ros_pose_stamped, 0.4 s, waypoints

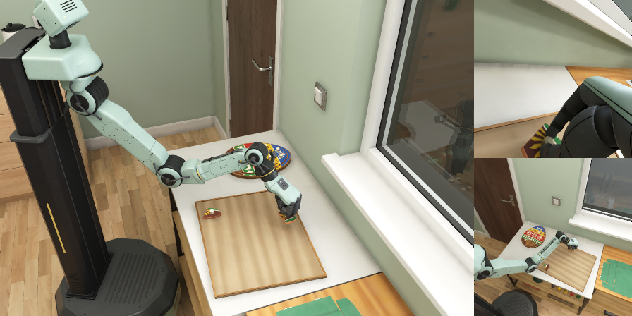R 792 -94 835, 1 0 -100, 87 -49 1, 1, tips 19 41 148, 21 70 150, 8 52 81, -13 49 72. Base. Camera 762 -1345 2025, -10 79 -60, 99 11 -2
pose: {position: {x: 0.7923, y: -0.0939, z: 0.8346}, orientation: {x: 0.862, y: 0.507, z: 0.003, w: 0.003}}
gripper: {position: 0.0011}
thumb: {thumb_x: 0.0194, thumb_y: 0.0407, thumb_z: 0.1480}
index: {index_x: 0.0214, index_y: 0.0701, index_z: 0.1499}
middle: {middle_x: 0.0084, middle_y: 0.0518, middle_z: 0.0808}
ring: {ring_x: -0.0131, ring_y: 0.0486, ring_z: 0.0718}
base: {forward: 0.0000, left: 0.0000, turn_left: 0.000}

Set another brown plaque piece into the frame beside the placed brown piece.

pose: {position: {x: 0.7358, y: -0.0043, z: 0.8439}, orientation: {x: 0.773, y: 0.635, z: 0.001, w: 0.000}}
gripper: {position: 0.0000}
thumb: {thumb_x: 0.0205, thumb_y: 0.0490, thumb_z: 0.1458}
index: {index_x: 0.0226, index_y: 0.0608, index_z: 0.1470}
middle: {middle_x: 0.0084, middle_y: 0.0522, middle_z: 0.0779}
ring: {ring_x: -0.0132, ring_y: 0.0499, ring_z: 0.0682}
